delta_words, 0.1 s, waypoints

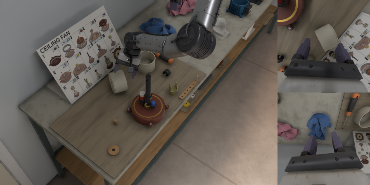R 187 858 1273, 0 100 0, -42 0 -91, 45. L -64 954 900, -28 95 -13, -94 -25 21, 74. Base. Camera 1105, 0 78 63, 100 0 0

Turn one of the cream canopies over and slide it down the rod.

R left 1 L left 24 away 7 tipaway 9 ccw 20 tipright 9 open 12 B500500500
